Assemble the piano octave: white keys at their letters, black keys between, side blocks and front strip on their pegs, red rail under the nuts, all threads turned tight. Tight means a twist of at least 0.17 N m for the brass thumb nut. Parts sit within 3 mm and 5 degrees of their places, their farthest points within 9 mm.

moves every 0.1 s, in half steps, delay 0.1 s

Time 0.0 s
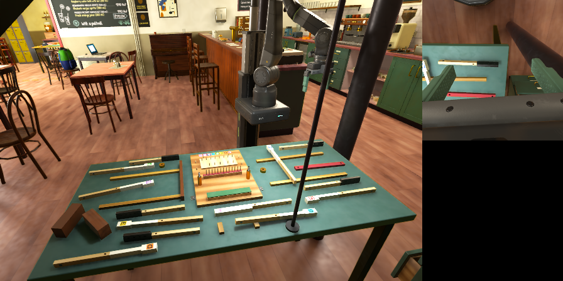C528 R628580515500600500597500525110e589468580

hold
R490488499
R475468499
R458446500
R443426502502498501460
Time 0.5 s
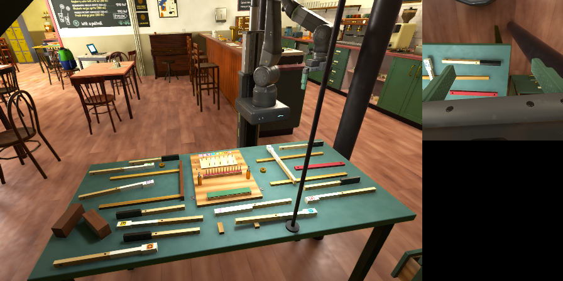C528 R625575515500600500597500525110e586467582

R433414501504498501460
R429410500504498501460
R427408499501496502500
R425408501501496502460
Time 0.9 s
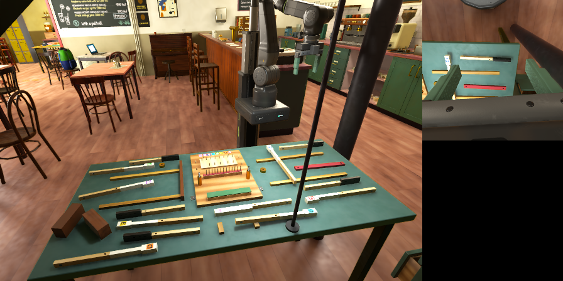C528 R610556516500600502596499527082e578468594

R427408501503498503460
R427410501503498503474
R433416501503498503500
R439426501504498501500
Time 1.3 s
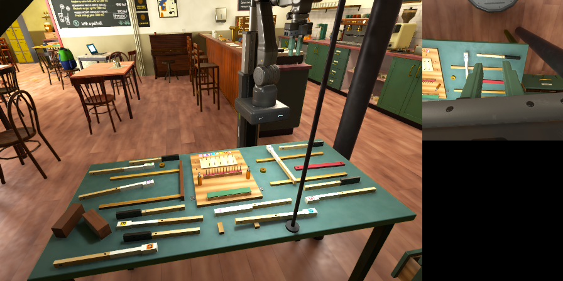C528 R594536516499600503596500529027e576469603

R448438499504496501500
R456450500501498502500
R468462501
R477472501
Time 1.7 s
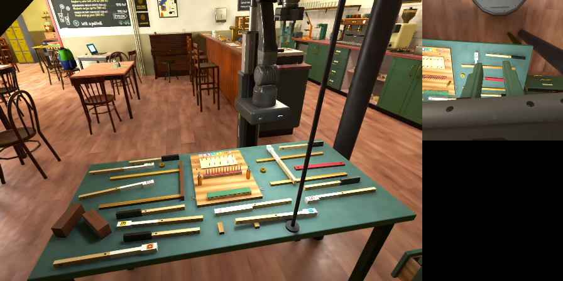C528 R584524516499600505595500530027e579469606

R485482500
hold
hold
hold
hold
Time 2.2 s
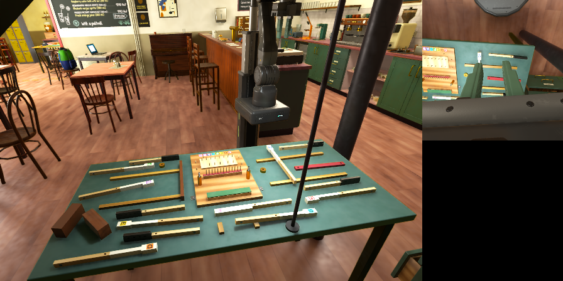C528 R581520517498600505595500530027e580469606

hold
B502495499
B504488499
B507479498
B510472497
B513465496
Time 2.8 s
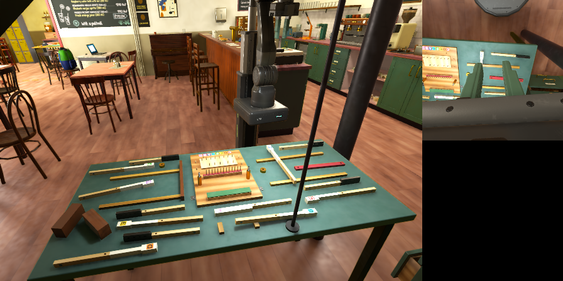C528 R577520514498600505595500530027e575469603

B515458495
B516452494
B518447493
B520443493
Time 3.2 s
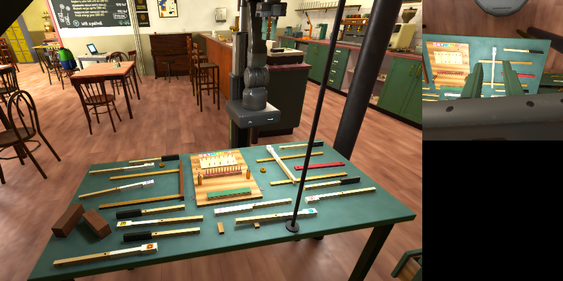C528 R560520503498600505596500528027e560469592

B522439493
B522436493
B522435492
B522435492
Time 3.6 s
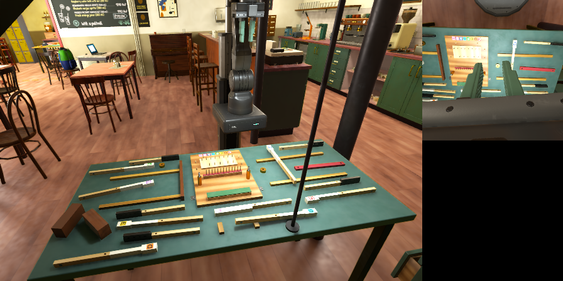C528 R534520488498600505596500526027e536469577

B523435492
B523436493
B521438493
B520442493
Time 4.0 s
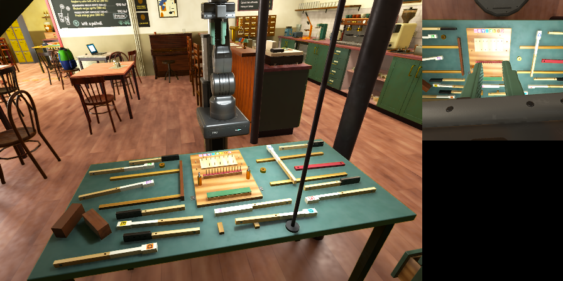C528 R506520472499600505597500524027e510469561

B519447494
B517452494
B515457495
B512464496
